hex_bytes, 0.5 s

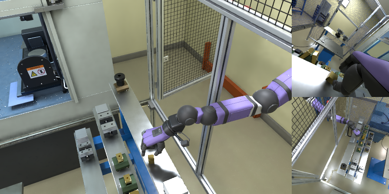R -21 794 562, -18 98 -2, -97 -18 -14, 19, tips 15 21 122, 15 74 123, 6 36 87, -9 31 78, -18 32 70. Base. Camera 1006, -3 65 76, 100 5 0

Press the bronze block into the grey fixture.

81F7E58F680F7FB7F8CAC800800800800800800800800800800800800800800800800800800
